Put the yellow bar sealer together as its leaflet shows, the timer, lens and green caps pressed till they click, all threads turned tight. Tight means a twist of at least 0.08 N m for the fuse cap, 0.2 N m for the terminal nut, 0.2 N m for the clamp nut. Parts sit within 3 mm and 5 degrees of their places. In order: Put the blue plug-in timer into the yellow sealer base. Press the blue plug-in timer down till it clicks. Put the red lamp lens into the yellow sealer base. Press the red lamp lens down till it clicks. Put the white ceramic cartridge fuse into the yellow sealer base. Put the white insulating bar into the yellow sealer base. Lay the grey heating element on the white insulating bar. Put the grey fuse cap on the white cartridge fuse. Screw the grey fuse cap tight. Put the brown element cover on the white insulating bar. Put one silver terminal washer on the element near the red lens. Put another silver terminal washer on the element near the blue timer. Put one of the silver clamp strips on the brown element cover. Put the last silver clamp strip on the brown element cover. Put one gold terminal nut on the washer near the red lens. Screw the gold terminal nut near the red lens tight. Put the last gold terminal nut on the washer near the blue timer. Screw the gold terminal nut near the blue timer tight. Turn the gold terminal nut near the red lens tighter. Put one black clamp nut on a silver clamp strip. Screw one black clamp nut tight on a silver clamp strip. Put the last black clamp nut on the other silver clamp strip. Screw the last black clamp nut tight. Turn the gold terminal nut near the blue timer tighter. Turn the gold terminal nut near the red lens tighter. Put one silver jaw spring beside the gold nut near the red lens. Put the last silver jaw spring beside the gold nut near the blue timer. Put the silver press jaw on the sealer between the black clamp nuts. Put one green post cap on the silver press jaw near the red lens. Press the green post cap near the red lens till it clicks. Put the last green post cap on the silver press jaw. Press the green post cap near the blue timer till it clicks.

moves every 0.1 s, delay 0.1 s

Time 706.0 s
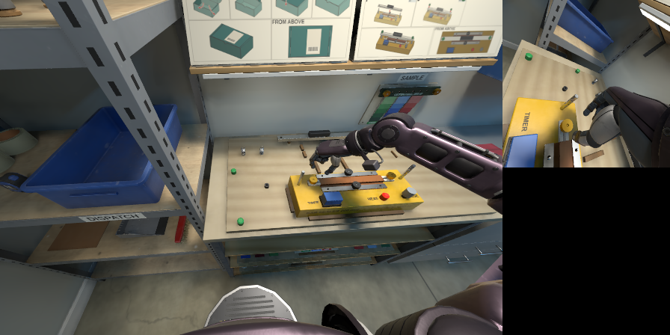C549 R554598330500600500416500554019t512518605i513561605m505537563r492534556l482533550e611555265

R497515500500499500500
hold
hold
R500500499
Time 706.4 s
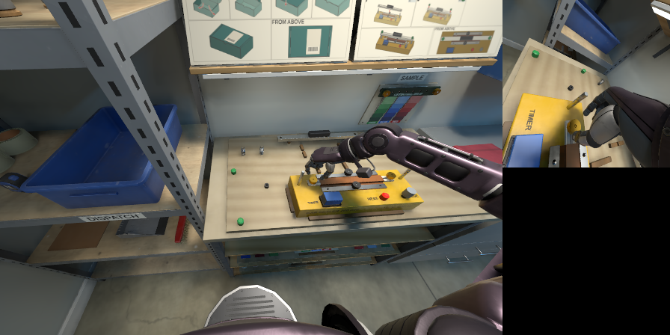C549 R553603330500600500415500552019t512518605i513561605m505537563r492534556l482533550e610555266

hold
hold
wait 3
R498500500
R498503500
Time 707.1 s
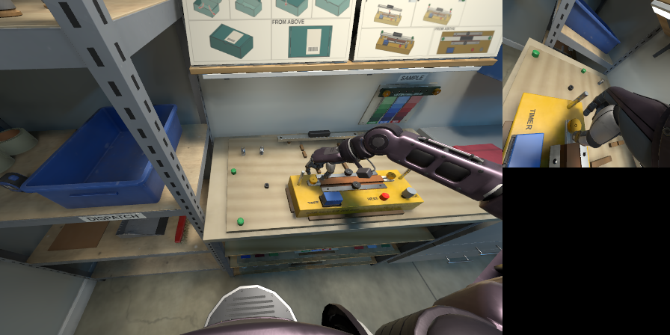C549 R553603330500600500415500552019t512518605i513561605m505537563r492534556l482533550e611555265

R498505500
R499506500
R499506500
R498506499
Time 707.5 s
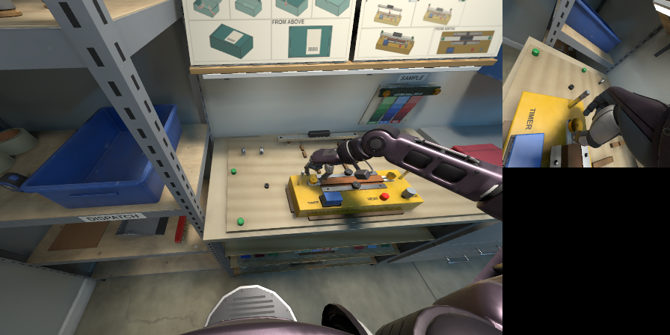C549 R553606330500600500415500552019t512518605i513561605m505537563r492534556l482533550e610556266

R498506499
R499506500
R499506500
R499505500
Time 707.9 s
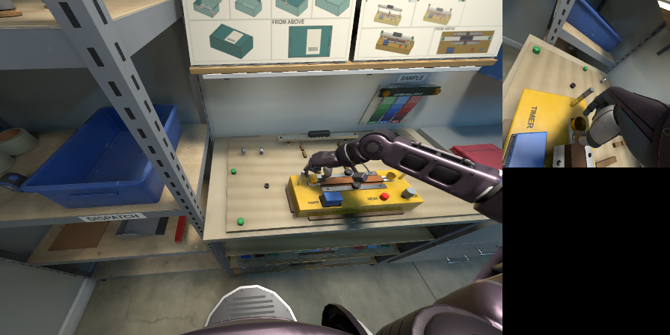C549 R553608331500600500415500552019t512518605i513561605m505537563r492534556l482533550e610557266

R499504499
hold
R499501499
hold
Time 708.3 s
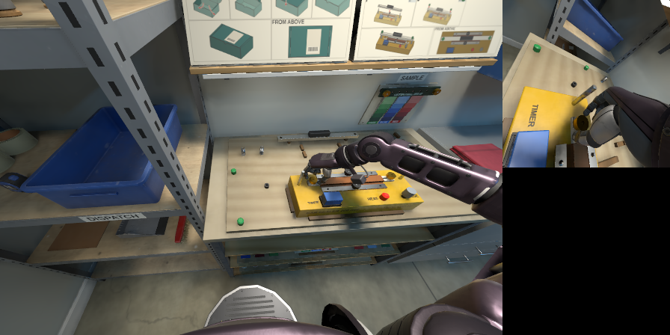C549 R553609330500600500415500552019t512518605i513561605m505537563r492534556l482533550e610557266

hold
Rt500503500i500499500
Rt500507499i500496500
hold
Rt500503500i500495500
Rt500500499i500495500
Ri500495500
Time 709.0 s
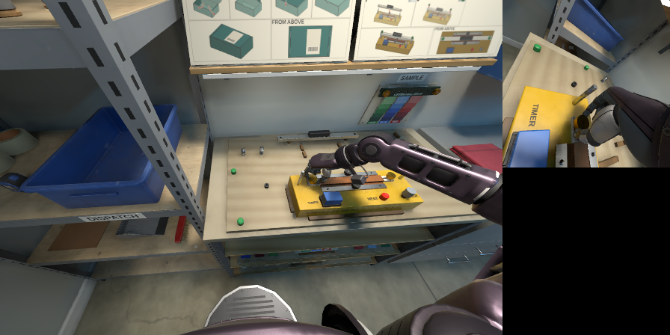C549 R553609330500600500415500552013t513521605i513557605m505536562r492534556l482533550e610557266

Rt501507499i501495499
Rt502520494i503484494m500500498r500500498l500501498
Rt503531488i505474488m500500497l501500498
Rt503533486i505472486r500500497l501500498
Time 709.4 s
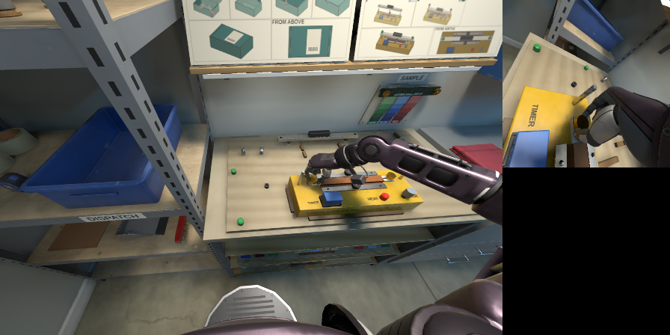C549 R553609330500600500415500552010t514523604i513554605m505537561r492534554l482533549e610557266

R498499500i505471486m500500497l501500498
Rm500500497r500500498
R498499500500503500500r500500498l500500498
R498499500500508500500m500500497r500500498l500500498
R499499500500512500500
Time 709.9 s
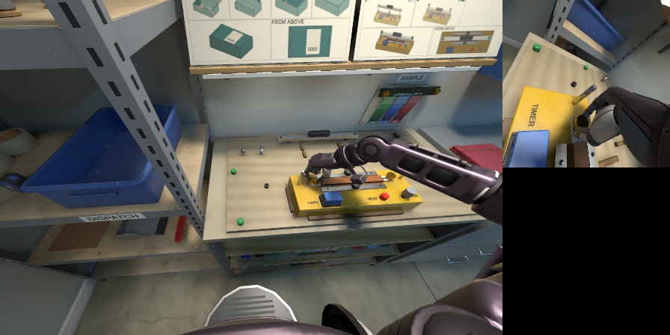C549 R552609330500600500416500555010t514523604i513554605m506537557r492534551l482533546e610557266

R499499500501514500500m500500497r500500498l500501498
R499499500501515500500
R499499500500515500500
R499499500500515500500i504473486m500501498r500501498l500501499
